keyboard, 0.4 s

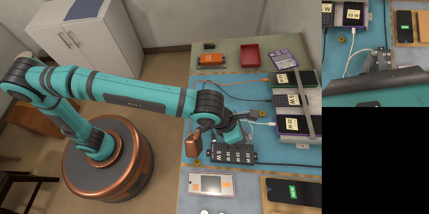R 138 645 231, 53 84 -12, 3 -16 -99, 15. Camera 1568, -20 84 51, 97 24 0

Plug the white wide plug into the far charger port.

> d2 f19 s10 i5 e5 l3 x15
